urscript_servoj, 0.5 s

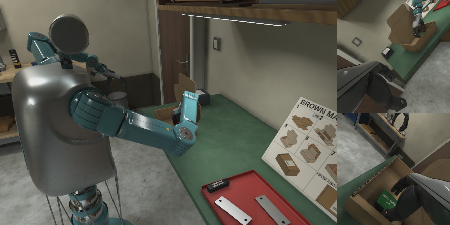R joints 61 23 -57 83 73 -68 -31, 523 -45 886, 0 0 -100, 25 97 0, 52, tips 15 13 124, 21 80 126, 4 80 125. L joints 26 114 -38 129 100 -23 -1, 388 382 1004, 5 -2 -100, -90 42 -5, 60, tips 15 -10 124, 21 -84 125, 4 -85 125. Torso joints 306. Base. Camera -89 -862 1496, 50 74 -46, 81 -58 -5
servoj([1.0646, 0.4015, -0.9922, 1.4505, 1.2716, -1.1887, -0.5373]) # right
rq_move(118) # right
set_thumb([0.015, 0.013, 0.124]) # right
set_index([0.021, 0.080, 0.126]) # right
set_middle([0.004, 0.080, 0.125]) # right
servoj([0.4593, 1.9982, -0.6582, 2.2438, 1.7459, -0.4025, -0.0237]) # left
rq_move(96) # left
set_thumb([0.015, -0.010, 0.124]) # left
set_index([0.021, -0.084, 0.125]) # left
set_middle([0.004, -0.085, 0.125]) # left
set_torso([0.306])
set_base([0.000, 0.000, 0.0000])

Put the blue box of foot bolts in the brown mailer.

servoj([1.0872, 0.6381, -0.9048, 1.7547, 1.3317, -1.2820, -0.3386]) # right
rq_move(116) # right
servoj([0.4568, 1.9971, -0.6580, 2.2435, 1.7422, -0.4013, -0.0215]) # left
